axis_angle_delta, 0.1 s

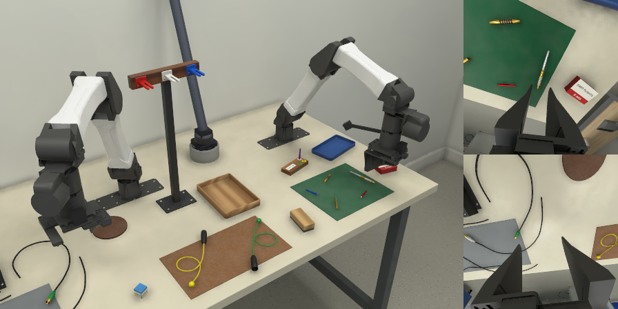R 306 -529 127, 4 -1 -100, -3 100 -1, 75. L 421 335 54, -1 -3 -100, -19 98 -2, 30. Camera 1185 -688 824, -71 48 -51, 56 83 -1

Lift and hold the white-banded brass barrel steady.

left position: 0.1 0.0 0.0; gripper: 2.4
